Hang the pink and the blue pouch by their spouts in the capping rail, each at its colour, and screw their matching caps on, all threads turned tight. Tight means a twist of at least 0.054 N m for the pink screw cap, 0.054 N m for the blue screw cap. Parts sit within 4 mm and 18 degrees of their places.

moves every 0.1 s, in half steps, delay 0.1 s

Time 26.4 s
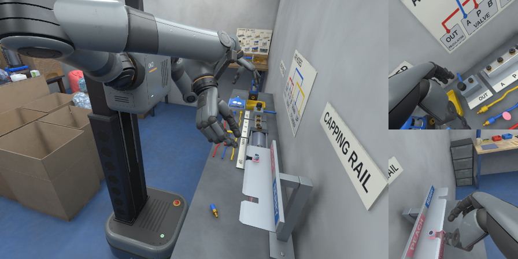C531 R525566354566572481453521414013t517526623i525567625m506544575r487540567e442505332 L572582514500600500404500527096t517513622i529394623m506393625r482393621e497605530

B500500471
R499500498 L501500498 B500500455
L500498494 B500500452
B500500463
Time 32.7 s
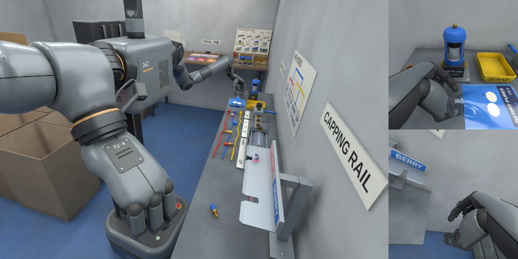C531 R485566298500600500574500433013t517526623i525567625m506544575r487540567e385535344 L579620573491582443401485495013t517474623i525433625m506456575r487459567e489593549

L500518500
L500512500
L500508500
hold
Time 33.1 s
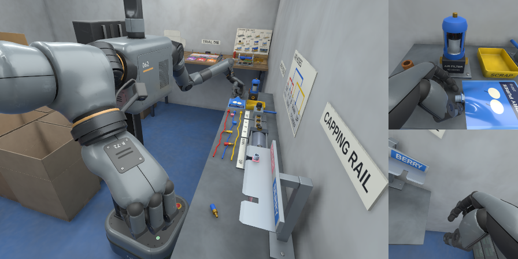C531 R485566298500600500574500433013t517526623i525567625m506544575r487540567e385535344 L579624573491582443401485495013t517474623i525433625m506456575r487459567e489594548

hold
R502498501
hold
Lt500498501i500501501
L498502501t500496500i500503500
L496500501499498502500t500496500i500504500
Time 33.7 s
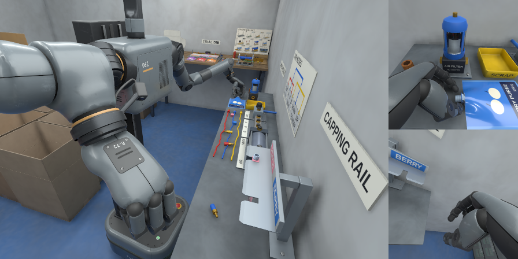C531 R485566298500600500574500433013t517526623i525567625m506544575r487540567e385535343 L579624573491582443401485495012t517473624i525434625m506456575r487459567e489594548

Lt500495500i500506500
hold
Lt500496500i500505500
Lt500496500i500506500
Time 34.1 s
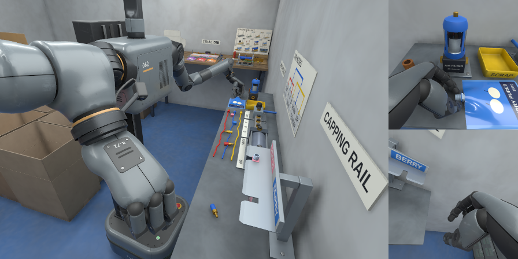C531 R485566298500600500574500433013t517526623i525567625m506544575r487540567e385535343 L578624573491582443401485494004t517468624i525440625m506456575r487459567e488594548

Lt500495500i500506500
Lt500497499i500503499
Lt501493497i500507496m500500498r500500498
Lt501488496i499511495m500500497r500500497
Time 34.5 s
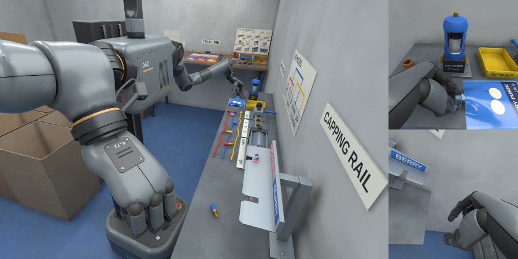C531 R485566298500600500574500433013t517526623i525567625m506544575r487540567e385535343 L578624573491582443401484494001t517467624i524442626m506456575r487459567e488594548

Lt501492498i499507497
Lt501496499i500504499m500500497r500500497
Lm500500497r500500497
L500494500500502500500m500500497
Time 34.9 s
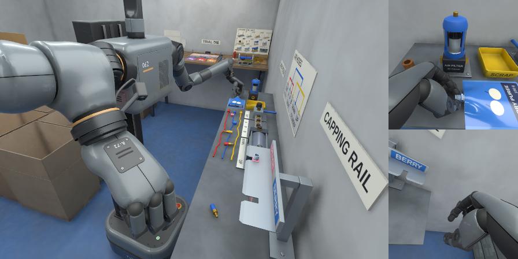C531 R485566298500600500574500433013t517526623i525567625m506544575r487540567e385535343 L578624573491582443401484494001t517466623i524442625m506456571r487459562e488594548

L499478502499504502500m500500497r500500497
L497458495501508502500
L494438477501516504500
L488426455500524506500t501495499m500500499r500499499
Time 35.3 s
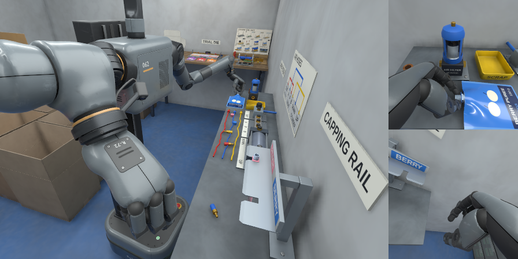C531 R485566298500600500574500433013t517526623i525567625m506544575r487540567e385535343 L578618572487582444401483498001t517466623i524442625m506456568r487459560e489593549

L487422431502530509500t501494498i499506497m500499498e498478527
L483428409500534513500t501493498i499508497r500499499e485462542
L480438398498534514500t502491498i499508497m500499498r500499498e482450545
L480446394498532514500t502490497i499509497m500500498e485444542
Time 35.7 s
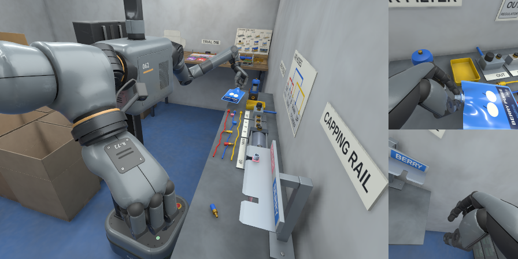C531 R485566298500600500574500433013t517526623i525567625m506544575r487540567e385535343 L574601556469581450405476520001t516466623i524442624m506455566r487458559e488587555

Re498492501 L479454389496532513500t502489497i499510496m500500498e497452530
L480458385499530510500e509466517
L478462385502530507500t503489497i499511496e511460518
L477464382506530502500r500500499e517464513
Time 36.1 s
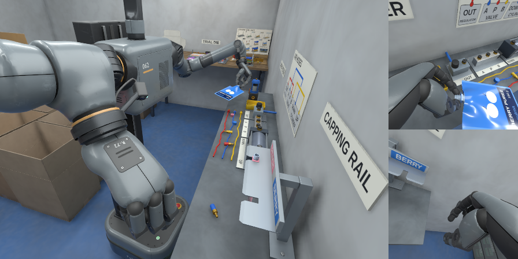C531 R485566298500600500574500433013t517526623i525567625m506544575r487540567e385534343 L569591533452578460414468541000t516465623i524443624m506455564r486458557e487577562

L475466382505530497500e526478504
L473468379506530495500e534484498
L473472379506530495500e541484496
L475476382504528493500e546482493
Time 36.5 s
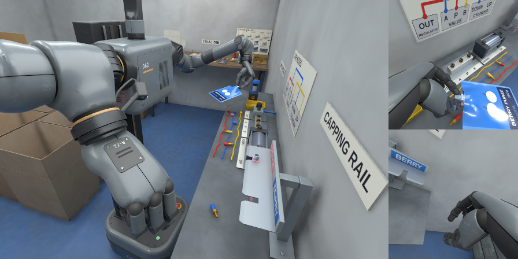C531 R485566298500600500574500433013t517526623i525567625m506544575r487540567e385534344 L563584504445581478427467560000t516465623i524442625m506455564r486458556e495570563

L473476381503528490500e548478492
L471476381502526488500
L470478383500526485500
L471480381501526484500
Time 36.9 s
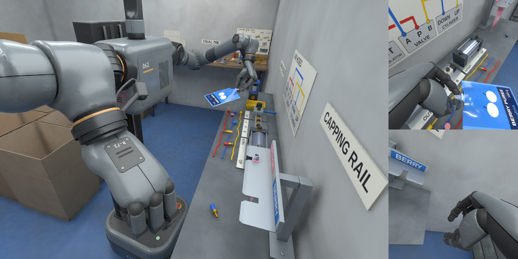C531 R485566298500600500574500433013t517526623i525567625m506544575r487540567e385534344 L556579479449586492438470573000t516465623i524442625m506455564r486458556e507565560

L471482381499526481500
L473484381497524480500e573484457
L471484381496522480500e578496442
R500500500 L469484380496522478500e579502432
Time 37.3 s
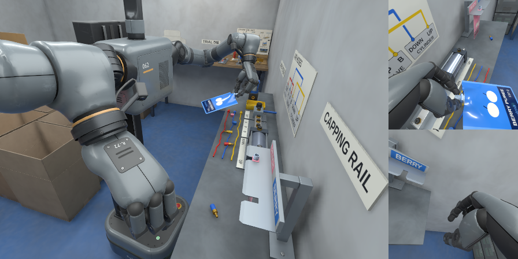C531 R485566298500600500574500433013t517526623i525567625m506544575r487540567e385534344 L551576457459591500448477582000t516465623i524442625m506455564r486458556e518560554

L469486380495522475500
L469488380493522473500
L467488380493522473500
L467490381494520471500
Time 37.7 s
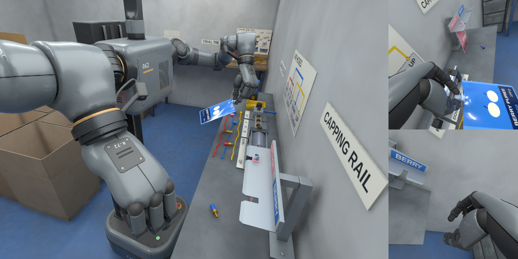C531 R485566298500600500574500433013t517526623i525567625m506544575r487540567e385534344 L544573429479598504461488591000t516465623i524442625m506455564r486458556e539560532

L467492381492520471500
L467492381490520470500
L465494381489518467500
L466496383489518466500
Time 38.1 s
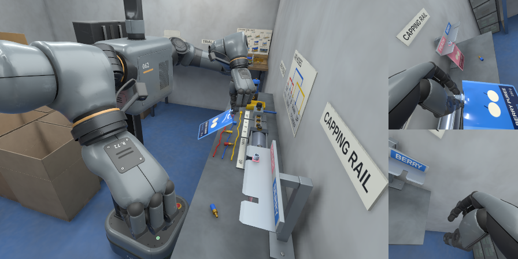C531 R485566298500600500574500433013t517526623i525567625m506544575r487540567e385534344 L537572404501600501473500596000t516465623i524442625m506455564r486458556e548560509

L466496383489518466500
L466498383489516466500
L466500383488516463500t504489497
L464502383486516462500
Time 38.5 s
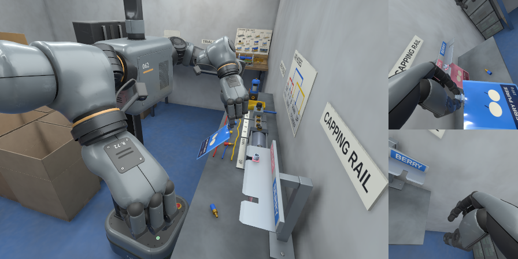C531 R485566298500600500574500433013t517526623i525567625m506544575r487540567e385534344 L532572382523597494484510598000t516465623i524442625m506455564r486458556e549558491

L465504385486516462500
L465504385487514461500
L466506383487514461500e469478407
L467508386487512461500e462474409
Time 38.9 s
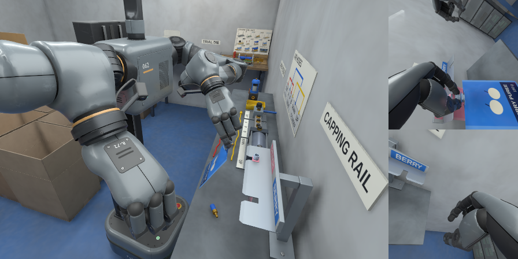C531 R485566298500600500574500433013t517526623i525567625m506544575r487540567e385534344 L525572357548586483499520598000t517465623i524442625m506455564r486458556e545555469

L469510386485508458500e452474408
L471510389485504458500e441480409
L476510399488502463500e437488418
L484510420490500472500e444492437
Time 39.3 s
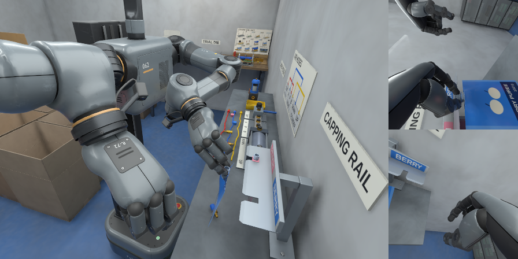C531 R485566298500600500574500433013t517526623i525567625m506544575r487540567e385534344 L519574333569567474510527596000t517465623i524442625m506455564r486458556e535549450

L494508444493500483500e459482456
L500504466497500491500e474476474
L502500486e489488488
Lt503491497i499510497e497496495
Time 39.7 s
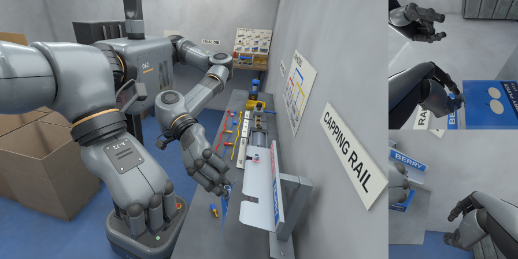C531 R485566298500600500574500433013t517526623i525567625m506544575r487540567e385534344 L518575322577558473512529595000t517465623i524442625m506455564r486458556e526545439

L500500500t502495498i499506498
Lt502496499i499505499m500500501r500500501
Lm500500502r500500502
hold
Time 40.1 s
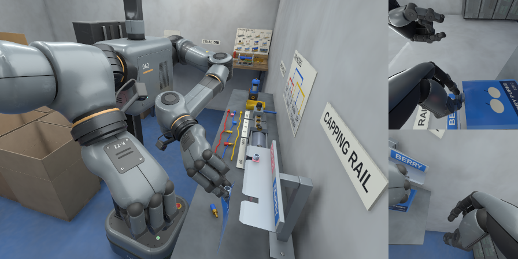C531 R485566298500600500574500433013t517526623i525567625m506544575r487540567e385535343 L518575322577558472513529595001t518466623i524442625m506455564r486458557e525545439

Lr500501502
hold
L504498499
L509498498498500499500e502488501
L509498497e501478498
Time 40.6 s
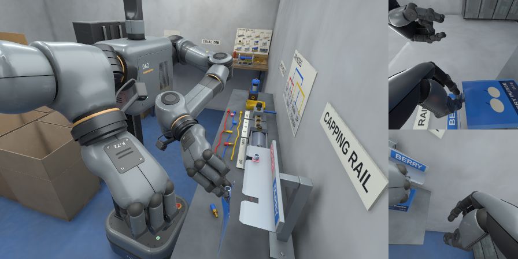C531 R485566298500600500574500433013t517526623i525567625m506544575r487540567e385535343 L518575322577558472513529595001t518467624i524442625m506455566r487459559e525545439

L510496495e499478498
L510498495499502498500e501486498
L511496497e502482499
L511498497e500480500
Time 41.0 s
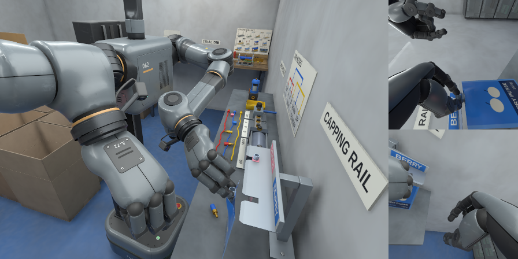C531 R485566298500600500574500433013t517526623i525567625m506544575r487540567e385534344 L520574321577556471513530594001t518467624i524442625m506455566r487459559e525541439

L509496497498500499500e501482498
L509500498e500492500
L511498497
L509500497
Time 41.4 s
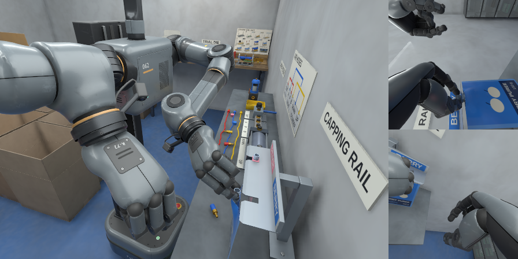C531 R485566298500600500574500433013t517526623i525567625m506544575r487540567e385535344 L523574320578556470514531594001t518467624i524442625m506455566r487459559e525538439

L509502498
L509502498
L509502497
L511502497t500494498i499506497m500501501
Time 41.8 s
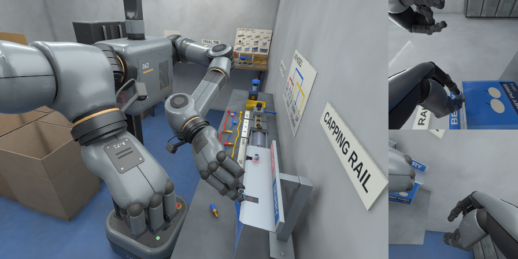C531 R485566298500600500574500433013t517526623i525567625m506544575r487540567e385534344 L524574319578556470514531594001t518466624i524442625m506455566r487459559e526538439

L513502498t500493498i499507497
L499502502i499509497m500500499r500499499
Lm500499498r500499498
Lt502493498
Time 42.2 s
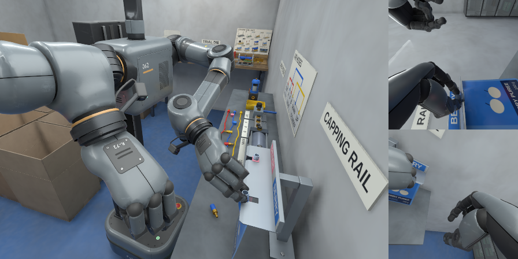C531 R485566298500600500574500433013t517526623i525567625m506544575r487540567e385534344 L525574319578556470514531594000t516466623i524442625m506456566r487458559e526538439

Lm500500498
hold
hold
L497500503t502496499i499505498m500500501
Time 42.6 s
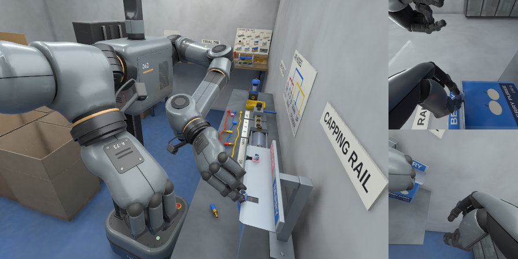C531 R485566298500600500574500433013t517526623i525567625m506544575r487540567e385534344 L525574319578556470514531594000t517466623i524442625m506455563r486458557e526538439

L494498507m500500502r500500501
L490496505500498500500
L490494505m500500502r500501502
L491492503
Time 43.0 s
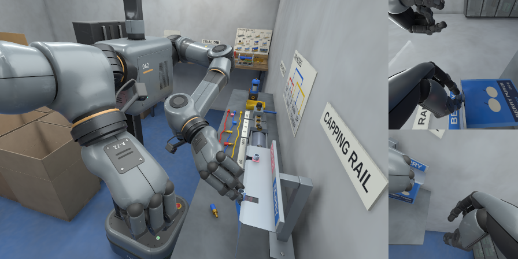C531 R485566298500600500574500433013t517526623i525567625m506544575r487540567e385534344 L523574320578556471513531594001t517466623i524442625m506456565r487458558e526538439

L498494501
L504498499
L511500497
L513500498
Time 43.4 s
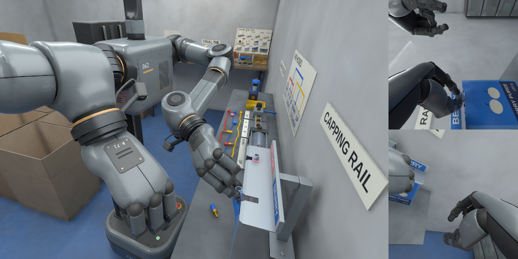C531 R485566298500600500574500433013t517526623i525567625m506544575r487540567e385534344 L523573320578556471513531594001t517466623i524442625m506455566r487459559e526538439

L511498497
L509498497
L509500498
L508504500
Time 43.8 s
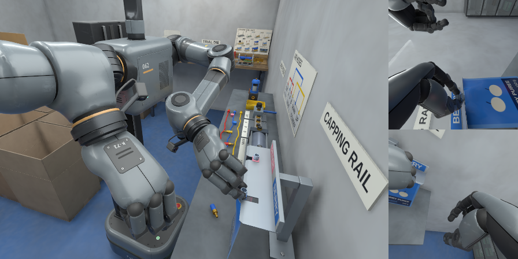C531 R485566298500600500574500433013t517526623i525567625m506544575r487540567e385534344 L525573319578556471513531594001t518466623i524442625m506455566r487459559e526538439

L506508500
L504512501t501495499i499507498
L504514501t501494499i499509497m500500499r500499499
L502512501t501493498i499510496m500500498r500499498
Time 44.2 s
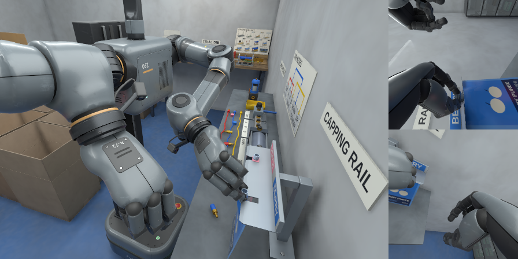C531 R485566298500600500574500433013t517526623i525567625m506544575r487540567e385534344 L525574319578555470514531594000t517465623i525441625m506455566r487459559e526539439

L501510502t502493498i499512495
L501510502t503492498i499513495
L499504502t503493498i499511496m500500499
Lt504492498i499512496
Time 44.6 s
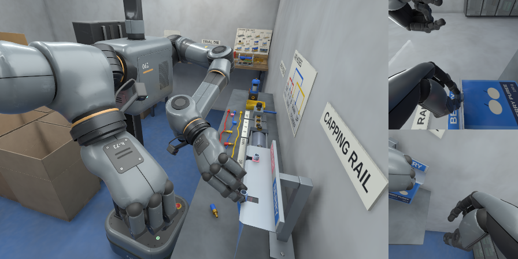C531 R485566298500600500574500433013t517526623i525567625m506544575r487540567e385534344 L525575319578555471514531594000t516464623i524442625m506455564r486458557e526539439

Li499513495r500499499
hold
hold
Lt504491497
hold
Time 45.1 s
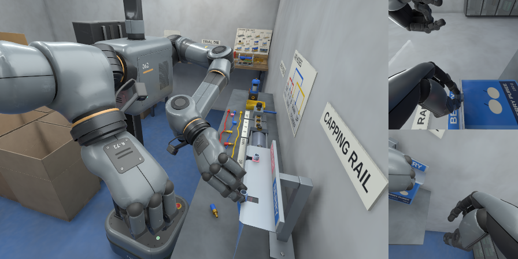C531 R485566298500600500574500433013t517526623i525567625m506544575r487540567e385534343 L525575319578555471513531594000t516464623i524442625m506455564r486457556e526539439

L504500501
L506500500
L511500499
L513502500
L515502498
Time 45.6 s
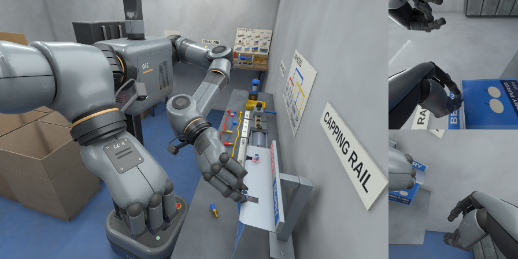C531 R485566298500600500574500433013t517526623i525567625m506544575r487540567e385534344 L526574319578555471513531594000t517464623i524442625m506455564r486457556e526539439

L515502498
L513502498
L513502500e502492499
L511502499e500494500
